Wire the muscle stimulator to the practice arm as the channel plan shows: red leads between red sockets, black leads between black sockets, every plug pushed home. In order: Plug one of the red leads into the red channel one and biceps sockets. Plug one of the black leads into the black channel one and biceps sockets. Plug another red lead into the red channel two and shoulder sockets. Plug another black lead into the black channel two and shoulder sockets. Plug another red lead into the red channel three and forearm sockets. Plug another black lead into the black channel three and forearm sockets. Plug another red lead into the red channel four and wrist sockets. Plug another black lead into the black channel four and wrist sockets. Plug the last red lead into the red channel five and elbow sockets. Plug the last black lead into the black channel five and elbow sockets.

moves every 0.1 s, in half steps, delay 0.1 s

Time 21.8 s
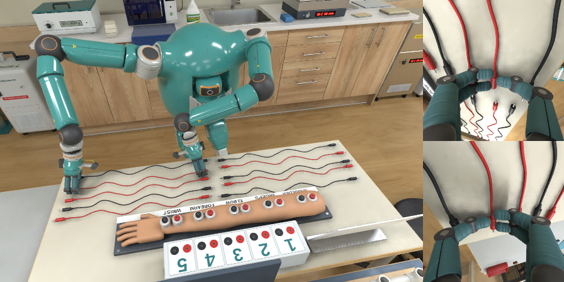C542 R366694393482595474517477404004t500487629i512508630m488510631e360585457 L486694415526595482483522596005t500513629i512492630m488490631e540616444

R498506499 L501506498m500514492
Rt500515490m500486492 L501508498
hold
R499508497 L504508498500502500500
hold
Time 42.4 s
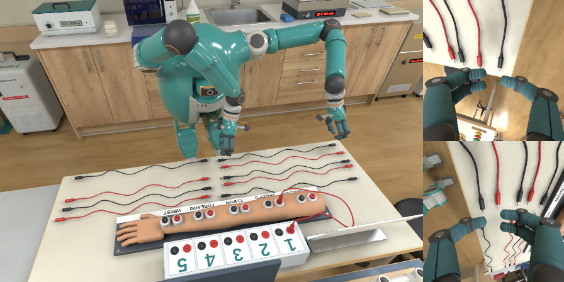C542 R507679429482595474518477404021t500480630i512519631m488518630e475565426 L629679452526595482483523596021t500519629i512481631m488481631e624597532

R503546514 L496544502
R502554515e538536507 L495552501500502500500
R503546511 L496548502
R503538507 L496536502
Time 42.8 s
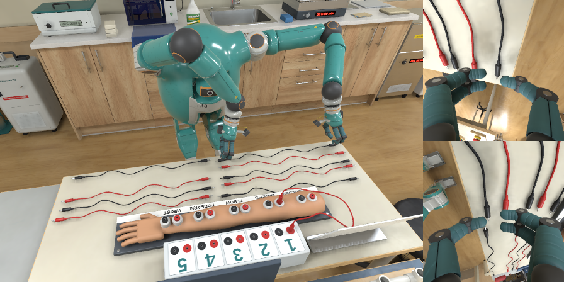C542 R508688431481595475518478404021t500480630i512519631m488518630e480571426 L628687453526595482483523596021t500519629i512481631m488481631e624600529

R500528504 L496528502
R499514502 L500514500
R500506500
hold
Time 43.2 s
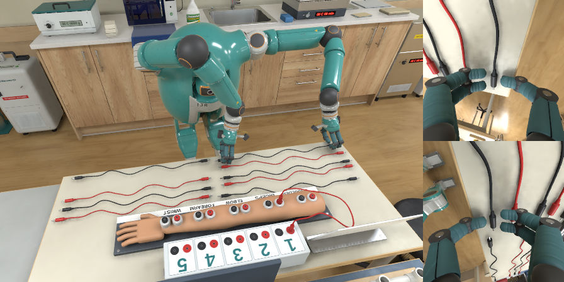C542 R508694432481595475518478404021t500480630i512519631m488518630e483576426 L627693453526595482483523596021t500519629i512481631m488481631e625602528

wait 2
R500502500 L500502500
R498504499 L501506498
R498506499t500507500i500495500m500496501 L501506498t500494500i500505500m500505500
Lt500495501
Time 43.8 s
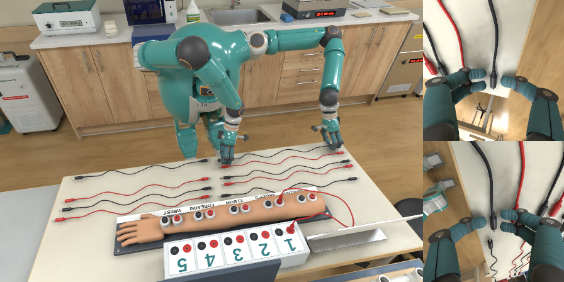C542 R508694432482595475518478404020t500480629i512519631m488518630e483576426 L628694453526595482483523596021t500519629i512481631m488481631e625603528

Ri500495500m500495500 Li500505500m500505500
Rt500503501i500495500m500495500 Lt500498501i500505500m500505500
Rt500502500i500495500m500495500 Lt500498500i500505500m500505500
Rt500503500i500495500m500495500 Lt500497500i500505500m500505500
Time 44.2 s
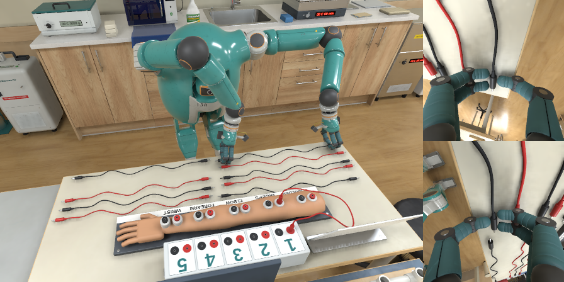C542 R508695432482595475518478404009t500487630i512513631m488513631e483576426 L628694453526595482483523596011t500514629i512486631m488487631e625603528

Rt500503500i500495500m500499500 L501502498500500500500t500497500i500505500m500505500
R501502498t500499500i500499500m500499499 Lt500501500i500505500m500501500
R499506497t500506496i500494496m500493496 L500504500t500499499i500502499m500503498
Rt500511492i500490493m500488493 L501506498t500493495i500506496m500507495
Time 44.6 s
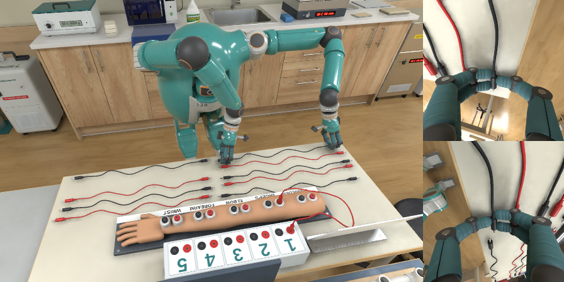C542 R508695432482595475518478404005t500488630i512510631m488511632e483576426 L628694453526595482483523596005t500513630i512491631m488490631e625603527

Rt500515490i500487492m500485492 L500508500t500486492i500510493m500512493
Lt500484490i500512492m500514492
R499506497 L502508501i500511493
R499508497
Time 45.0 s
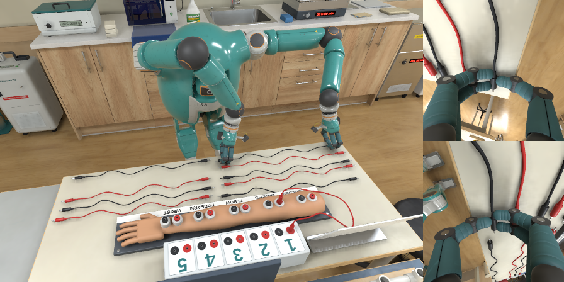C542 R508695432482595475518478404004t500488629i512508630m488511631e483577426 L628694453526595482483523596005t500513629i512492630m488490631e625603527

hold
L501508498
R499506497
hold
L503510499
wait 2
R500498500 L501500498
R501488498 L501488498
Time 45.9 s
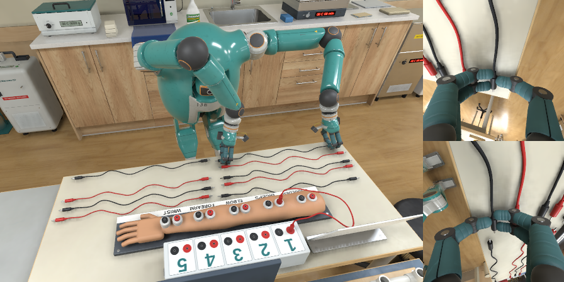C542 R508695432482595475518478404004t500488629i512508630m488511631e483577426 L628694453526595482483523596005t500512629i512492630m488489631e625603527

R502468497 L498466496499498502500
R501448494500500496500 L491442495495496504500
R504428486500502488500 L484420488488490509500
R509414477502502482500 L479408478483484513500
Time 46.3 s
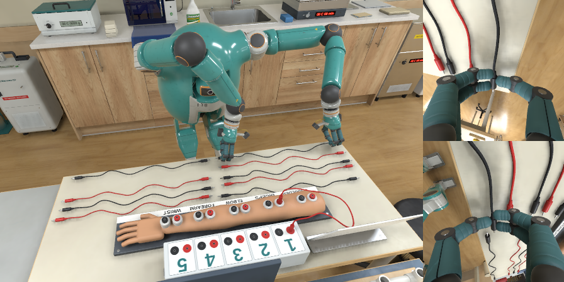C542 R508689431483595475517478404004t500488629i512508630m488511632e480572425 L627688452525595481482524595004t500512629i512492630m488489631e624600529

R511406467503502476500e416432496 L474400470478480517500
R512400461503504472500e401440493 L469396467474478519500
R513396459503504469500e381464479 L467394466473478521500
R514396457503504469500e380476481 L465394465473478521500
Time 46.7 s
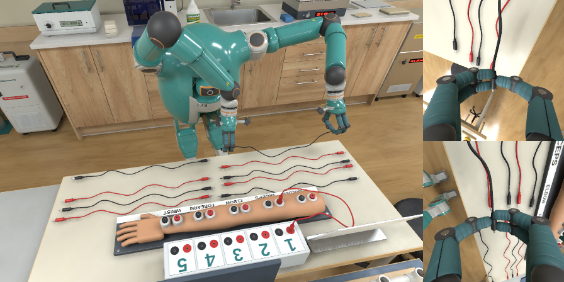C542 R511669425499597477511477403004t500488629i512508630m488511632e462558424 L621667446517593469465535587004t500512629i512492630m488489631e622591535

R514404454503504469500 L463404461472476523500
R517412449501504468500 L458416458471474524500
R521432438500504465500 L449442450468474525500
R528454423502506462500 L439468439465472526500
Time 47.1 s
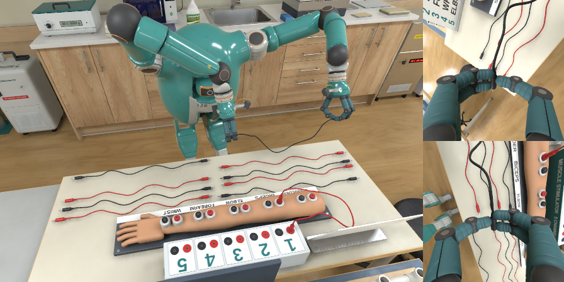C542 R515647415521595478503477403004t500488629i512508630m488511632e438554421 L613646437509587452445544570004t500512629i512492630m488489631e621586538

R535480409504506455500e445538476 L431490429465470526500
R536496398503506453500 L428500426464470528500
R536504395503504453500 L426504425463470529500
R538504396503504453500 L424504425463468529500e512552423
